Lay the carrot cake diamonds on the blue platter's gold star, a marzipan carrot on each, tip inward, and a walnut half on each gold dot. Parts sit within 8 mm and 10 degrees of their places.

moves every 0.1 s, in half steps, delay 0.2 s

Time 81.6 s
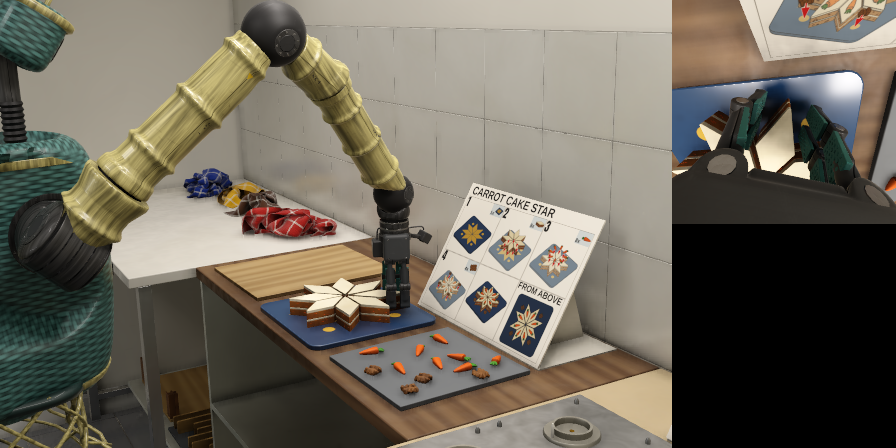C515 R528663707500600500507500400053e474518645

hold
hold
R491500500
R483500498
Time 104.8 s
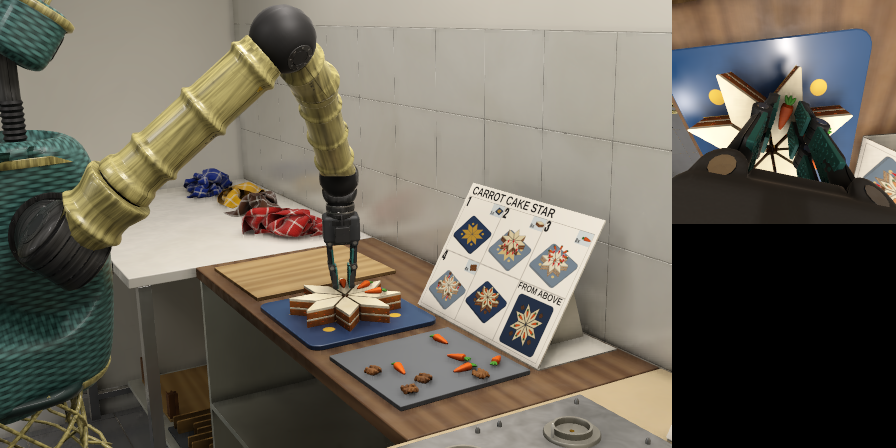C515 R500656720500600500600500507023e478520631

hold
R500484500
R501470495
R508468466500498500500e493490451
R515474434500494500511e496494424
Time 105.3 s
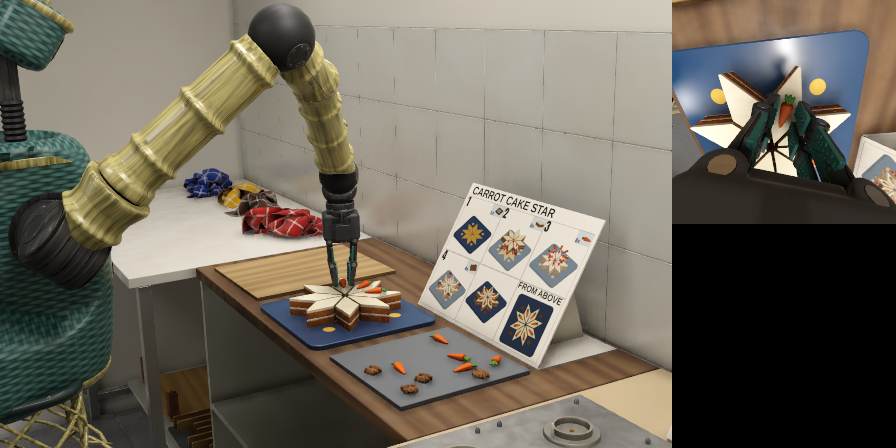C515 R500653720500600500600500507023e477518630

R523484411500494500500e498496407
R524494401500494500500e497500405
R524500401500492500500e496506403
R525500398500492500500e494510404
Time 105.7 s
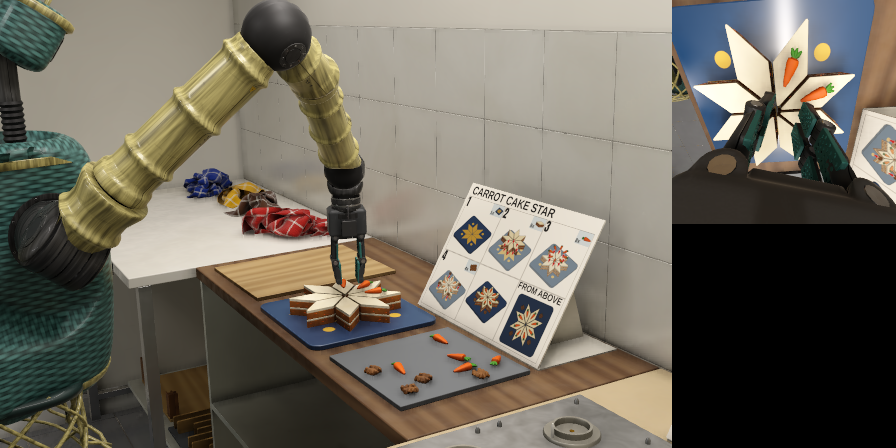C515 R505649702500600500599500512034e477517611

R525500398497492499500e491512406
R526500400497492499500
R523500399498492501500
R524500401500492500500
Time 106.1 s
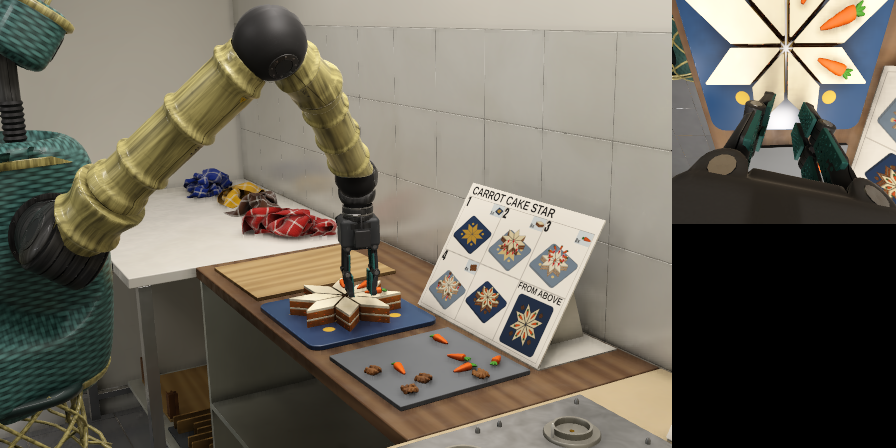C515 R510649680500600500598500518034e475520589

R526502400499494498500e480524408
R526506400497494499500
R526510400498492501500
R524514401498492501500e477534419
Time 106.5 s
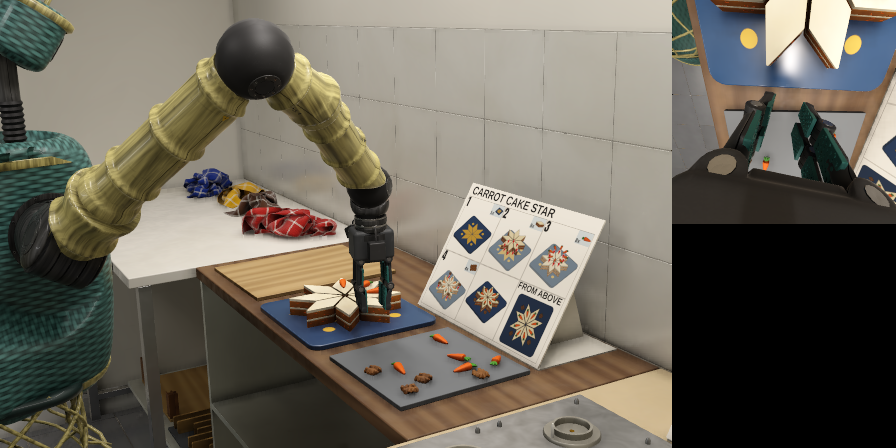C515 R516650658500600501597500523034e470526568

R524520401497492499500e476538422
R525524403497492499500e476536429
R523524411497494499500e479536438
R519524425497494499500
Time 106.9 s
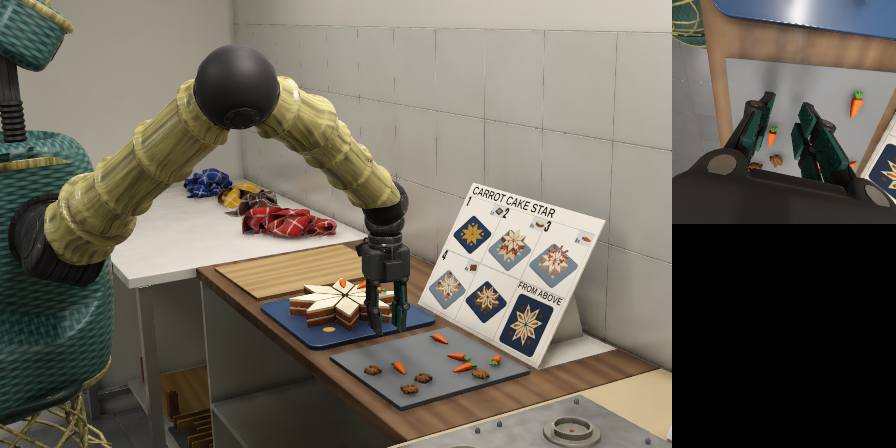C515 R522654637500600501596500529034e465534550

R514518444
R511512464497498499500
R504504484
hold
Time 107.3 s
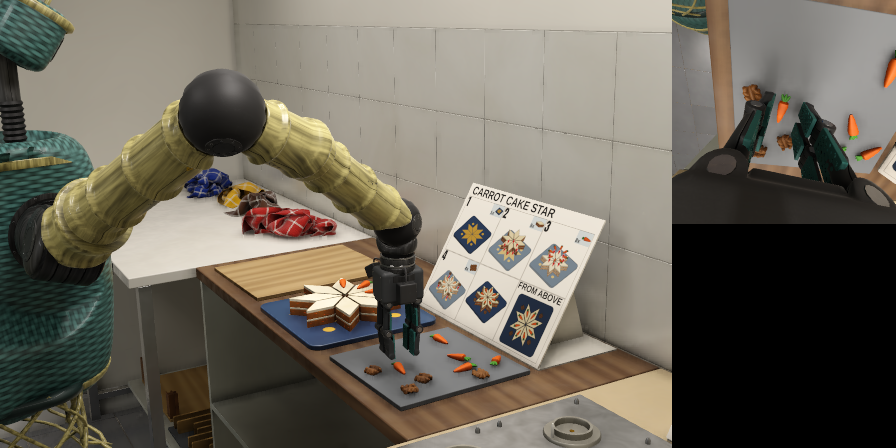C515 R525658624500600500595500532034e462539542

R500498500
hold
R498502501500500500494
R497516502
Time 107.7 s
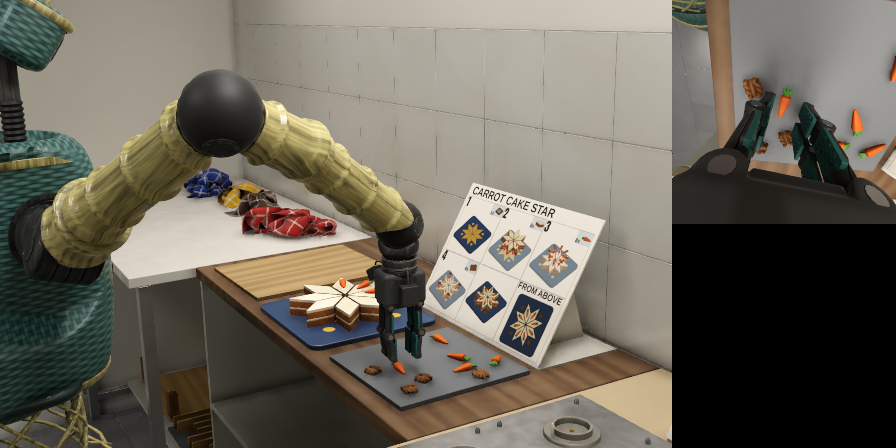C515 R526658623500600500595500532034e462539542

R497530502500498500500e512514500
R498532501e512516500
R498526501e510512501
R498512501e505504501
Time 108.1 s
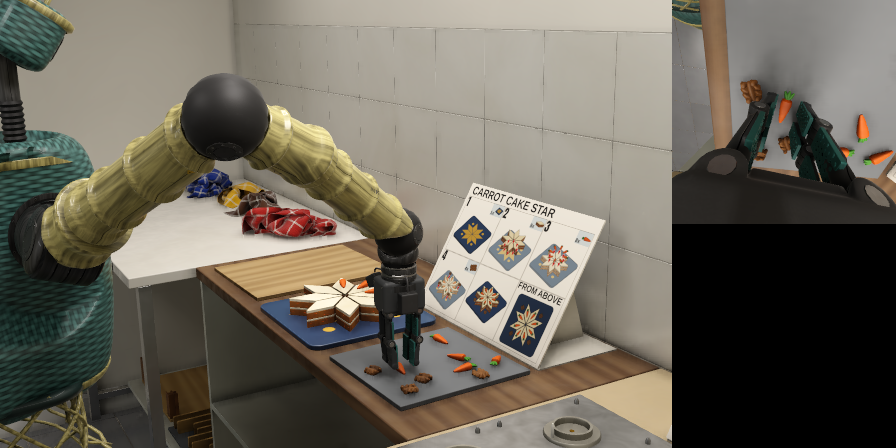C515 R525664623500600500594500533028e464542542

hold
hold
R498500501500500500485
hold
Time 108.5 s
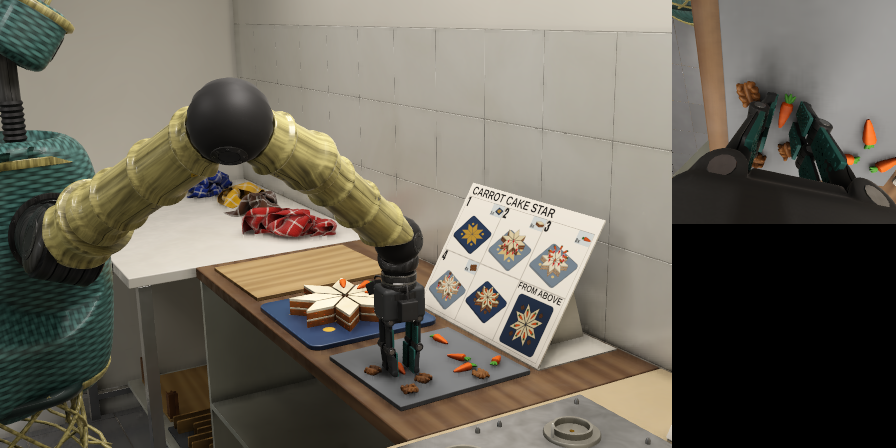C515 R525665623500600500594500533028e465542542

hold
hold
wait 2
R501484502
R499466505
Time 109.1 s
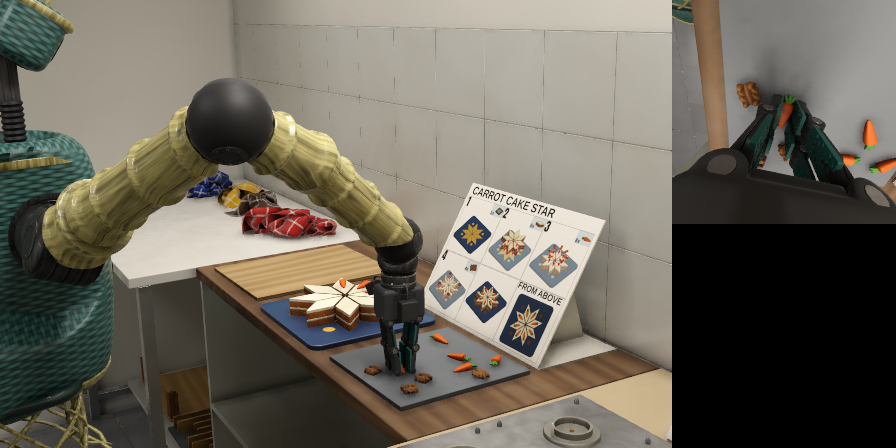C515 R525665623500600500594500533015e465542542

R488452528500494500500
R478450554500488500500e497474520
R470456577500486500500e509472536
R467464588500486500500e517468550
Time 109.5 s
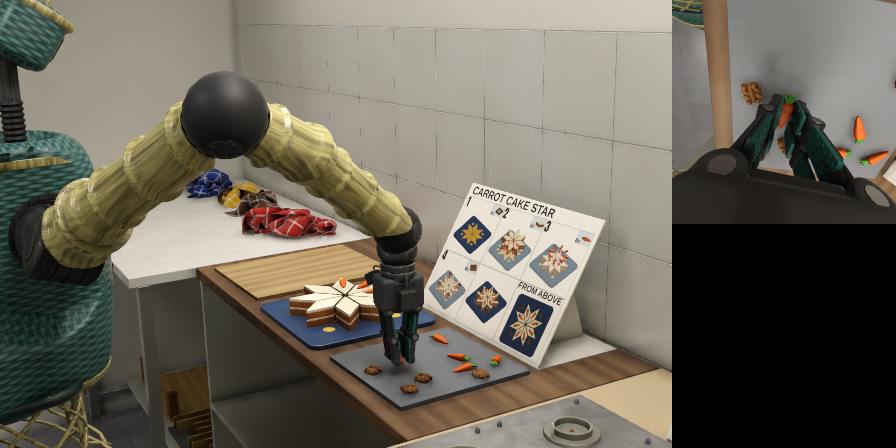C515 R524658627500600500593500536015e463538544

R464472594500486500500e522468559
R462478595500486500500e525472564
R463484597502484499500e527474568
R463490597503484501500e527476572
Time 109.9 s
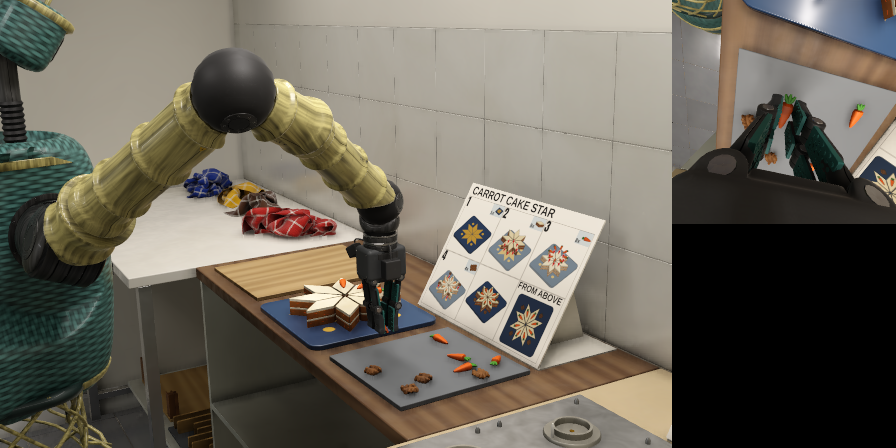C515 R516651646500600499589500546015e467530558

R463496597501484502500e528480578
R464500599500484500500e528482581
R464500599502486499500e526484582
R463500597503486501500e524486583
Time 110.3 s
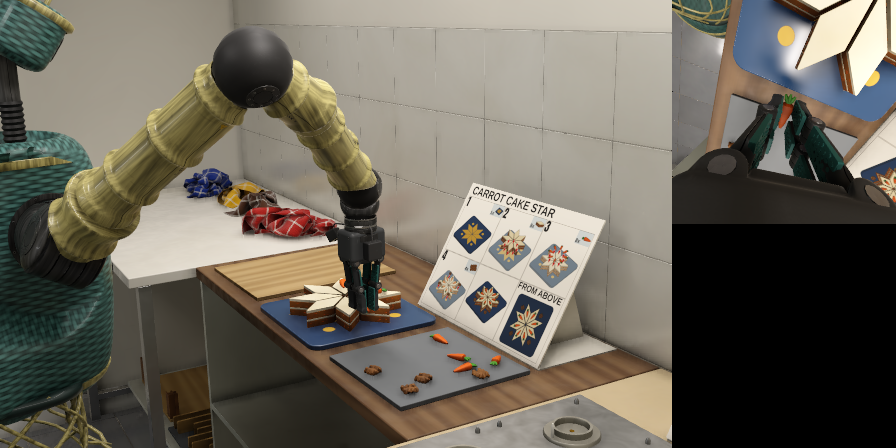C515 R508649667500600499583500556015e473525575

R463500597503484501500e522488584
R463500597503484501500e519492586
R463500597502486499500e517494587
R465500596500486500500
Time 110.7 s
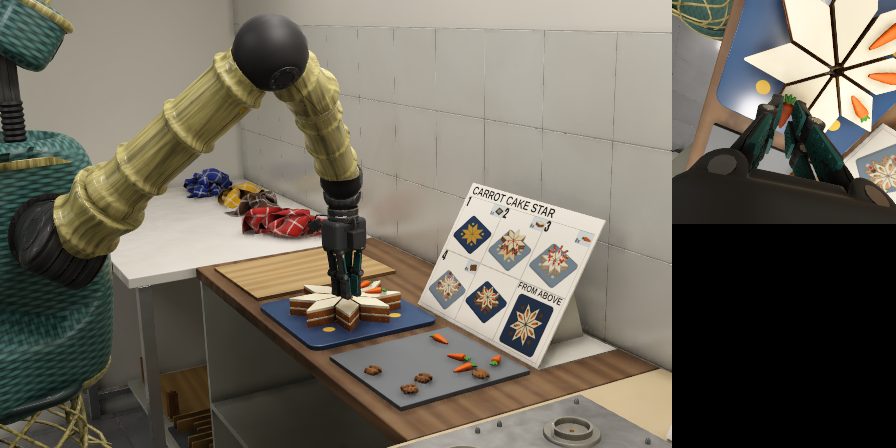C515 R499649688500600499576500565015e478522595

R467500588501486502500
R471500579503488501500
R480498558502490499500
R487498537
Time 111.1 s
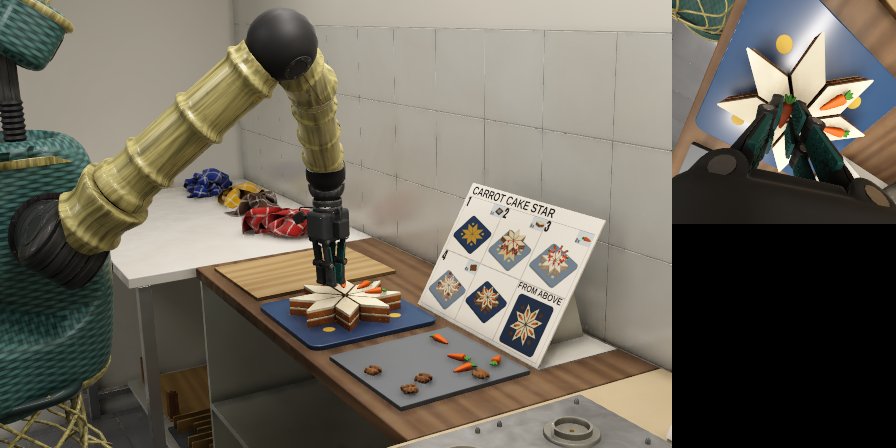C515 R492649708500600499568501573015e480520613

R494500517503498501500
hold
hold
hold
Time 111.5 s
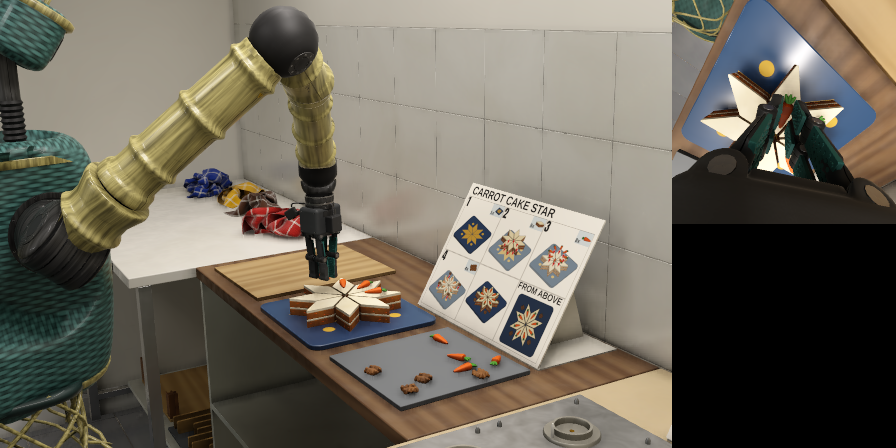C515 R489649715500600500566500576015e480520618

R499514503e507510505
R499530503e511516512
R500532500e511514515
R500524500500500500508e506510510
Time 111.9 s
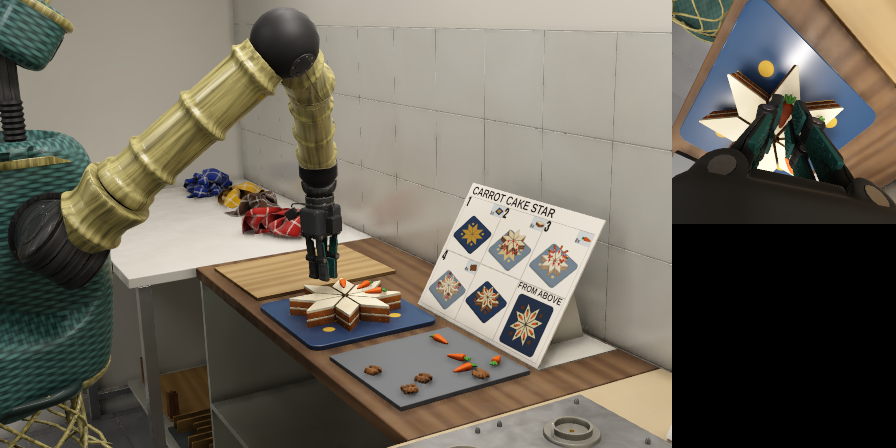C515 R489651715500600500566500576015e481522619

R500510500e502504508
Re501502502
hold
hold
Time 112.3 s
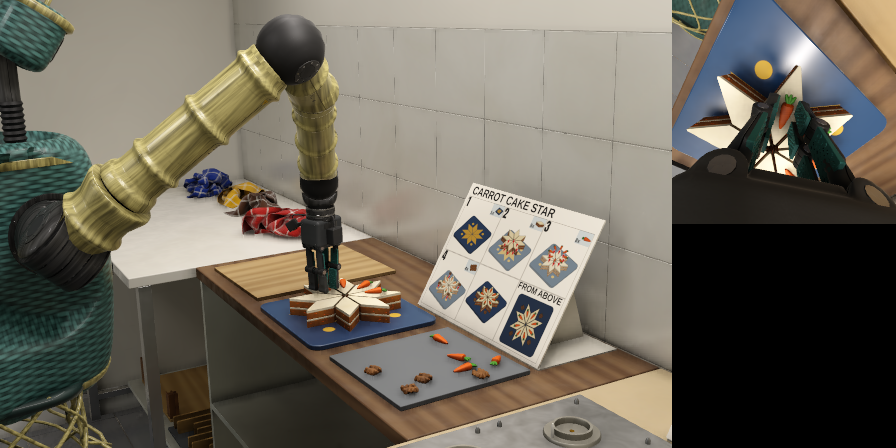C515 R489656715500600500566500575023e482523620

R498500501
hold
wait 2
R500484500
R504470495
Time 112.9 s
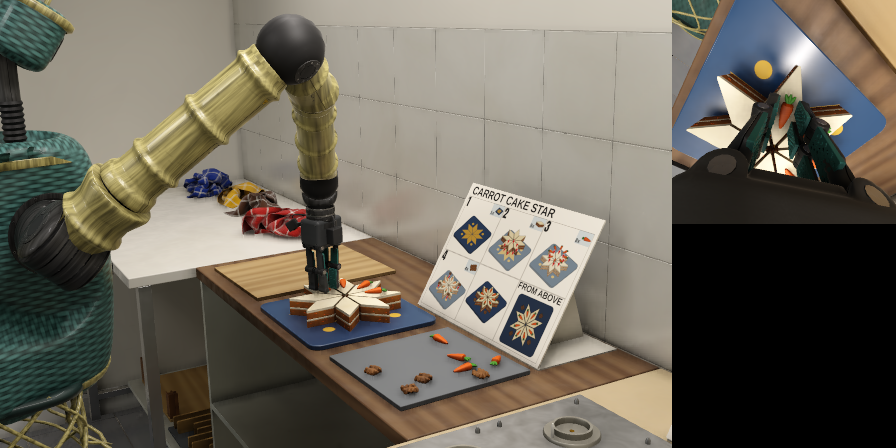C515 R489656715500600500566500575023e482523620

R525466474500504500500
R549474449500508500511e498504436
R567486432500510500500e503512425
R576496422498510501500e505518424
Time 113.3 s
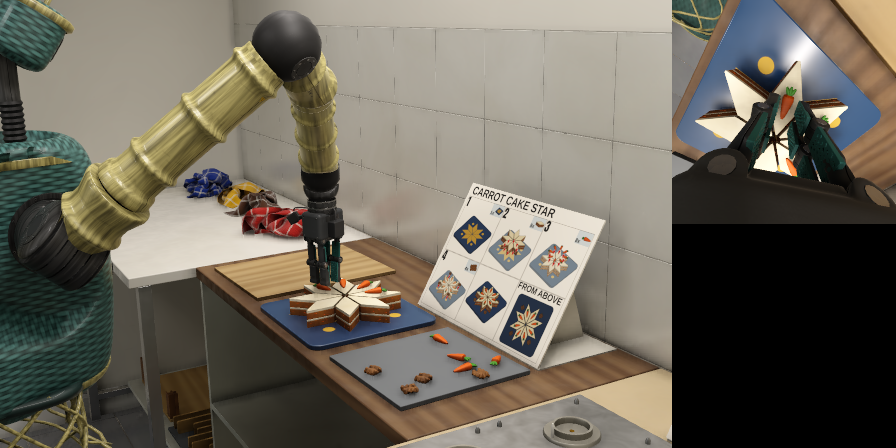C515 R493650711500600500567500574023e481522611

R577498422498510501500e502520427
R576500422499510498500e500520431
R577502422499510498500e500520436
R577504422499510498500e500522440
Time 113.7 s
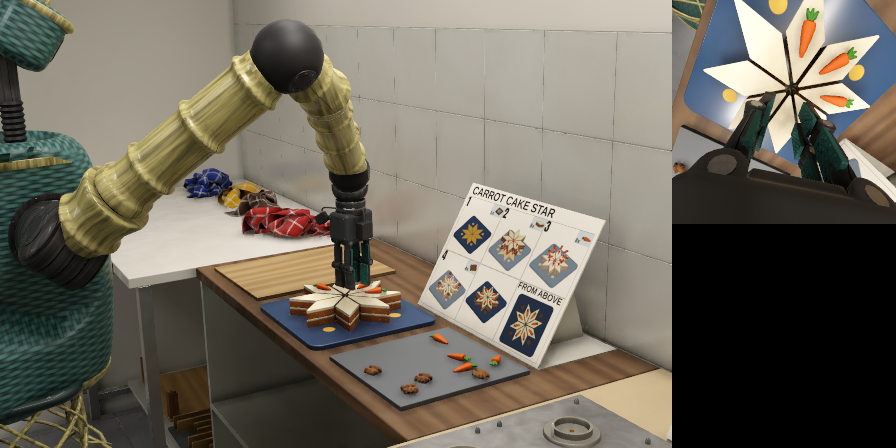C515 R509649695499600500573500569034e482527595

R577510422499510498500e501526444
R577514424499510498500e502528451
R575518425497512499500e505530456
R573522426497512499500
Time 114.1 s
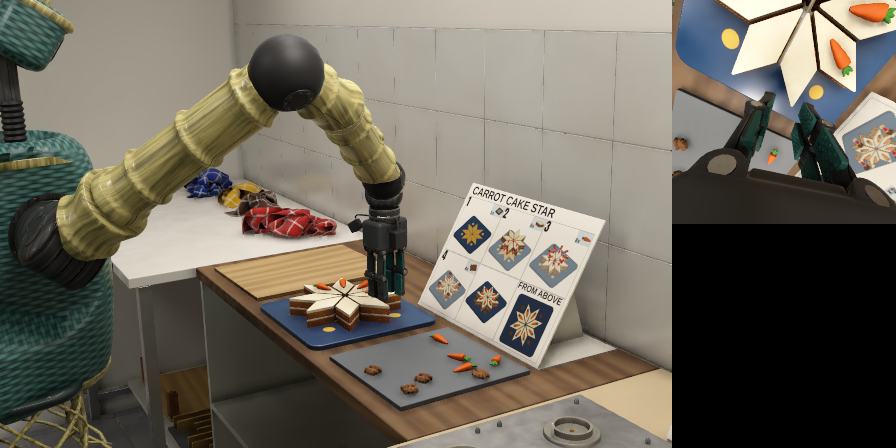C515 R527650678500600501577500563034e482533582

R567526432499510498500
R560526440500508500500
R544520456499506498500
R528514473499504498500
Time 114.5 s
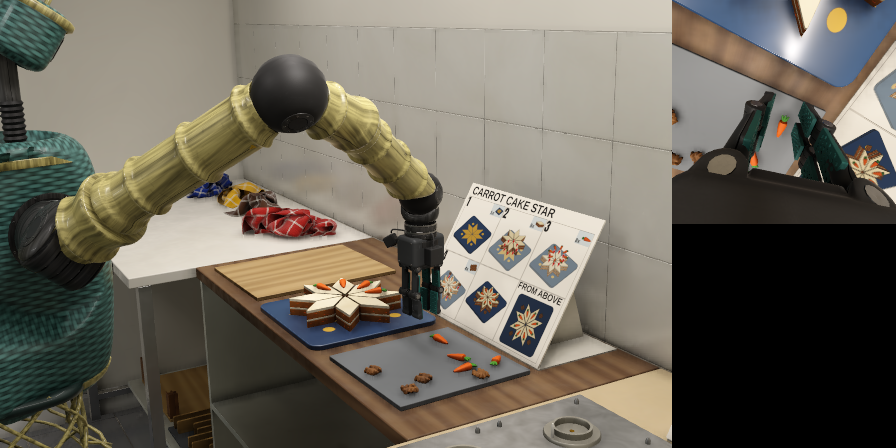C515 R542655662500600500582500557034e484540574

R512504489
hold
hold
R498500501
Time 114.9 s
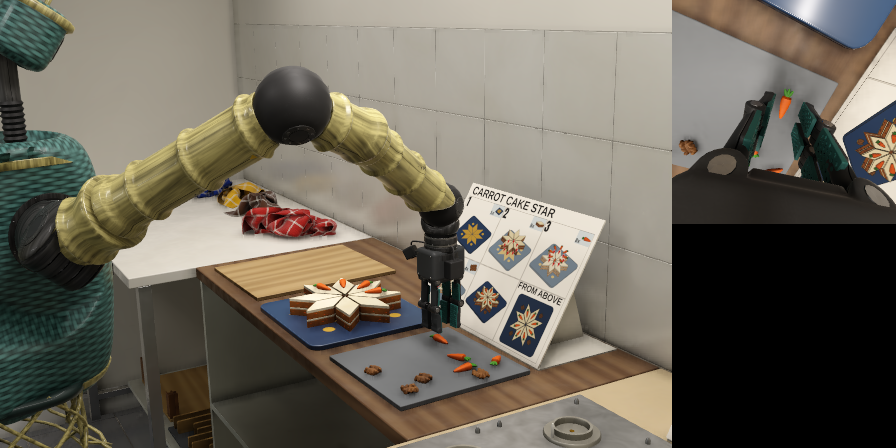C515 R548658657500600500584500555034e484541573

R500502500500500500494e502506496
R498518501e507512501
R498534504e511514507
R498536504e510512510
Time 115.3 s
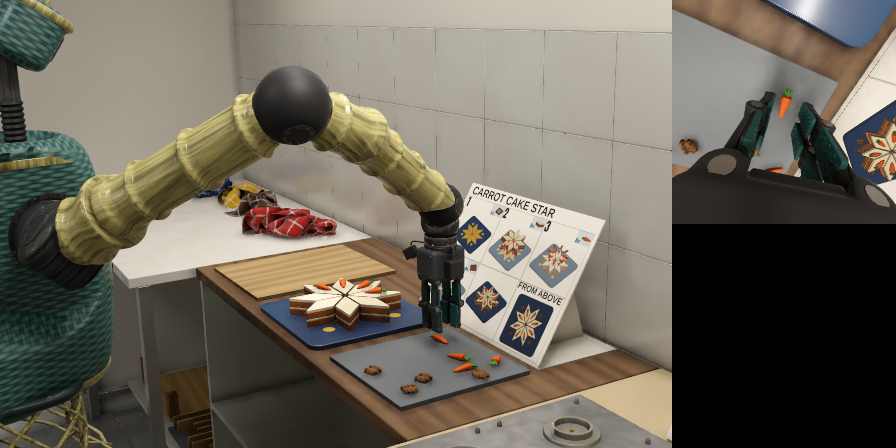C515 R548659657500600500584500555028e485542573

R498526504e508510507
R497514502
hold
R500498500
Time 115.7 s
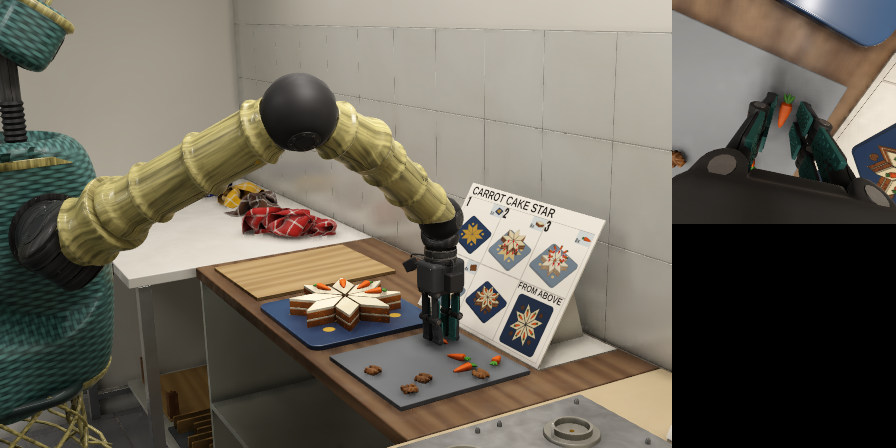C515 R547666657500600500584500555028e487545575

R500498500499498498485
hold
R498498501500500500500
hold
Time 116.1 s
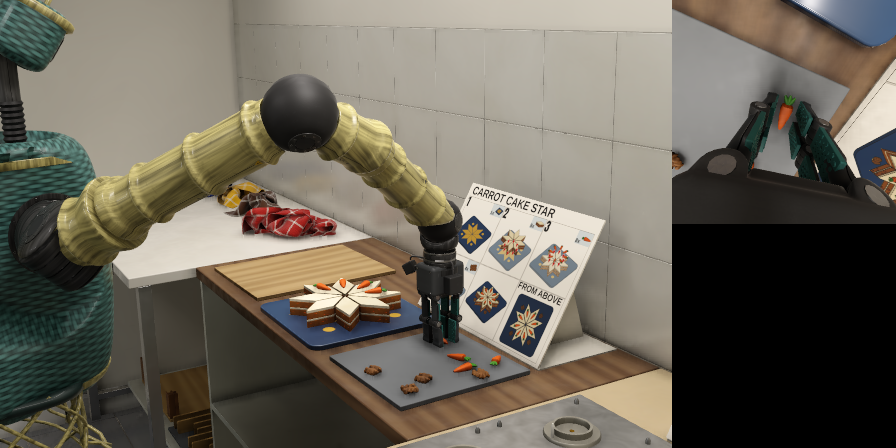C515 R548666657500600500583500555015e487544575

hold
hold
R500484500
R498466504500498500500
R479454516500488500500
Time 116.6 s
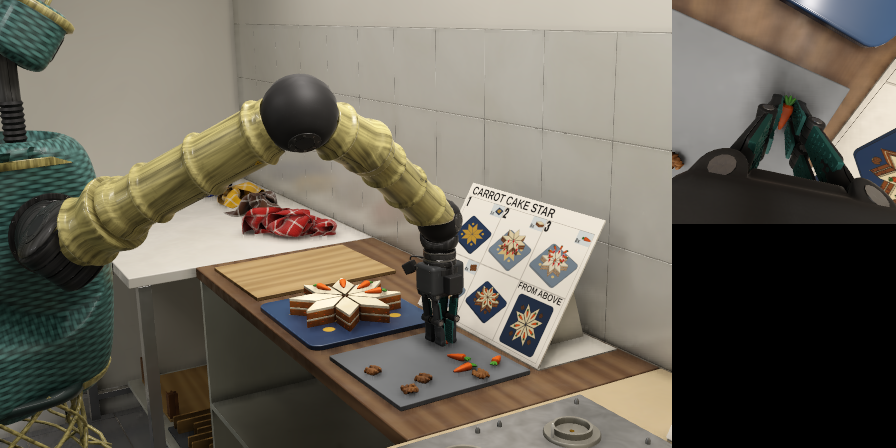C515 R547666657500600500583500555015e486544574

R458452531500476500500
R442456544500468500500e488480500
R435464551498466501500e491482505
R429472554498464501500e494480513
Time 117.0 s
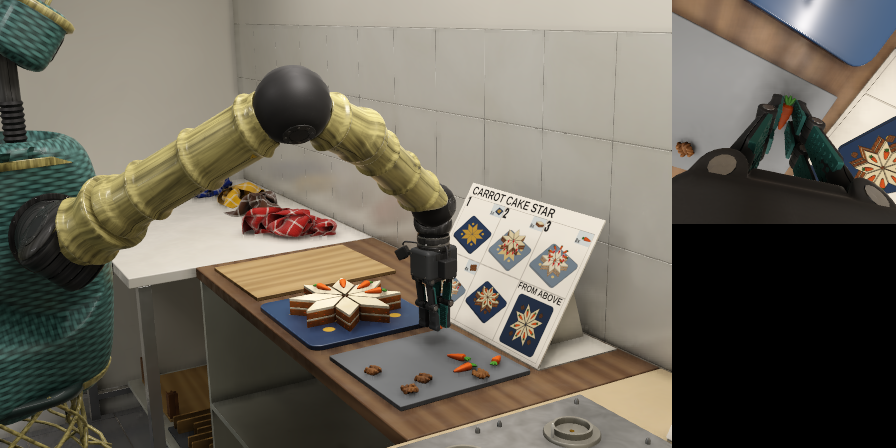C515 R542656661500600500576499565015e483539574

R428478555500464500500e495482515
R427484558500466500500e498484522
R426488556501466502500
R425494559501466502500
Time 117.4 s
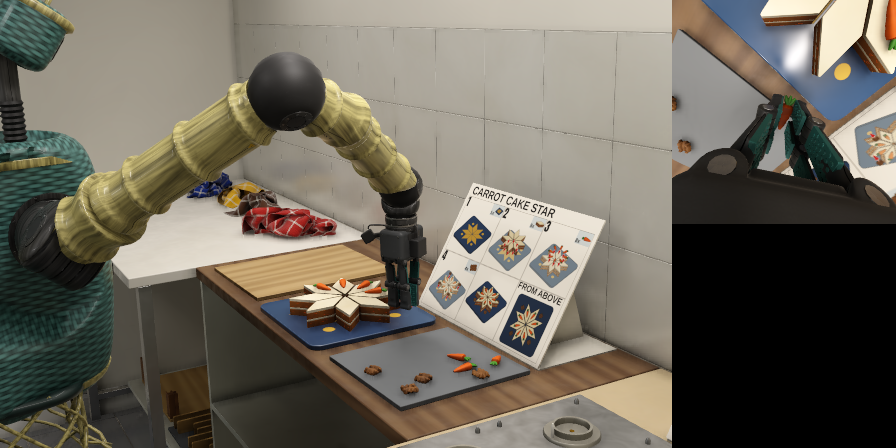C515 R526650673501600500556500583015e482535577

R426498556501466502500
R425498559500464500500e507490537
R427500558500464500500
R426502556501466502500
